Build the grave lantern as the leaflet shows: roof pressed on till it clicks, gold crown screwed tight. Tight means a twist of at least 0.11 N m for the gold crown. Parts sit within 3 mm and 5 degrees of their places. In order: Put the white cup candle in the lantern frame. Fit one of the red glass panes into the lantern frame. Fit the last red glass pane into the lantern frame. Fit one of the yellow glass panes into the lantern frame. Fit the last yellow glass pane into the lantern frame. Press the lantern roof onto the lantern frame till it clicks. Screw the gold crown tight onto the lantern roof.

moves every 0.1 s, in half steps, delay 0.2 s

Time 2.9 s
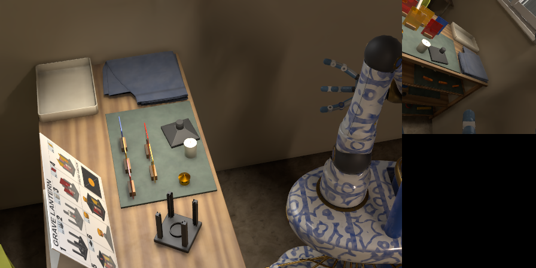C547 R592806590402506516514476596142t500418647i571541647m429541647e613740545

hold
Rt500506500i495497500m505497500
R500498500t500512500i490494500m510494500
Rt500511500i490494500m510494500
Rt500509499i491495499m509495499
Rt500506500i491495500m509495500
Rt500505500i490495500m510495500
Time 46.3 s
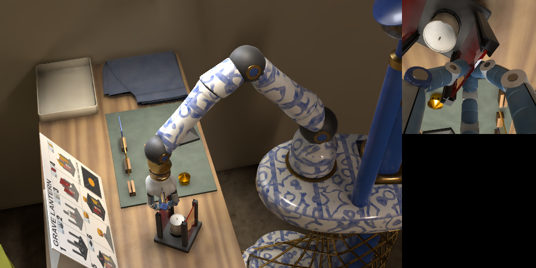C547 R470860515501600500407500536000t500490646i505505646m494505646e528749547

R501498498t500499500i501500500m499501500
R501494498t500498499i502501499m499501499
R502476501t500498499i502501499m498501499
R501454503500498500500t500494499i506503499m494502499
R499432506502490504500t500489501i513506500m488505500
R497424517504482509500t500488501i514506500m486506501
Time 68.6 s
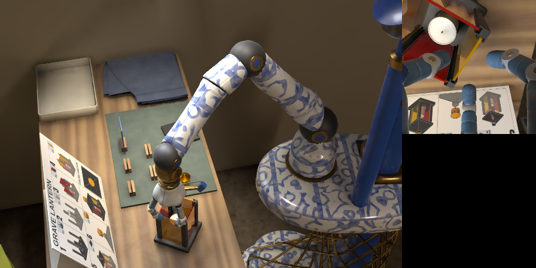C547 R477849501500600498461498408045t500469646i526515646m474515647e530747552

R503486607495520504500
R504496610495520504500
R506500611495520504500
R506500611497520505500
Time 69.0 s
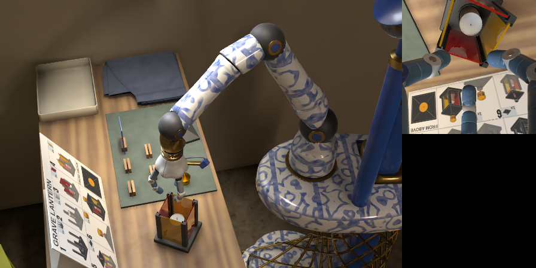C547 R477839516496600494449493414046t500469647i527516646m473516647e542738559

R506504611497518505500e534490532
R504510610495518504500
R504516610495520504500
R505520608497520505500
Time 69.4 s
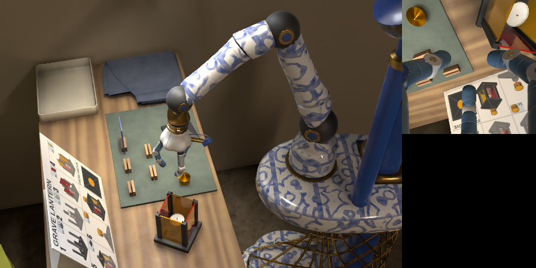C547 R477839540490599492437487423046t500469647i527516646m473516647e551735566

R506526606497518505500
R504528605497518505500
R504530605497518505500
R504530605495520504500
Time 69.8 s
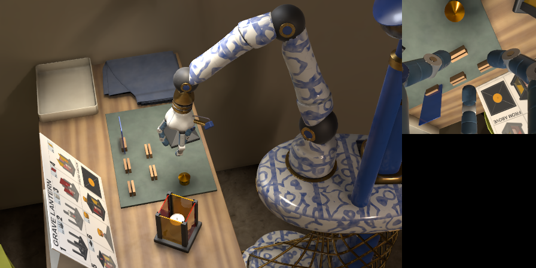C547 R478843564485598489428482434046t500469647i527516646m473516647e554735573

R504528605495520504500
R504528605497518505500
R505528604497518505500
R505530604497520505500
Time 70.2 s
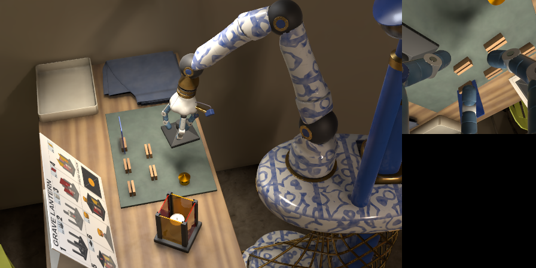C547 R478849584481597488420478444046t500469647i527516646m473516647e554738583

R503528595497518505500
R503526584497516505500e506528552
R502526555500510504500e502524539
R501526529501506503500
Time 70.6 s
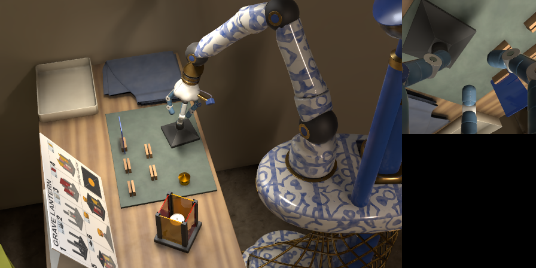C547 R478856609475596488414472458046t500469647i527516646m473516647e554744595

R499516509
hold
R501500498
hold
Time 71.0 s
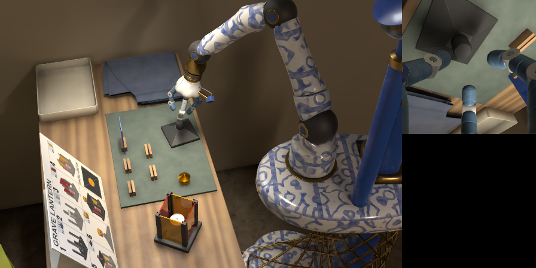C547 R478861617473596488412470463046t500469647i527516646m473516647e554748601

hold
hold
R497518501
R494534499
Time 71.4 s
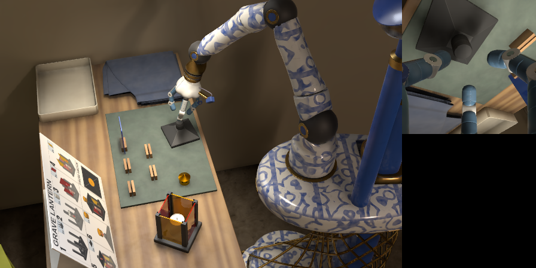C547 R478861617473596489412470463046t500469647i527516646m473516647e554748601

R494544499
R495544497
R497538501
R499528502
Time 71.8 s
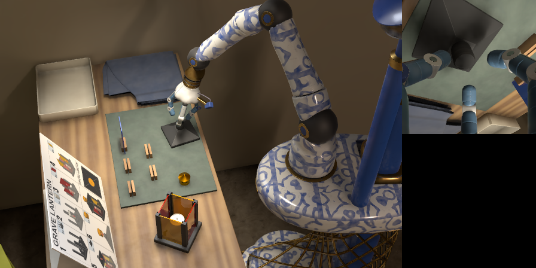C547 R478869617473596489412471463046t500469647i527516646m473516647e551751604

R501514498
R501504498
R500500500
hold
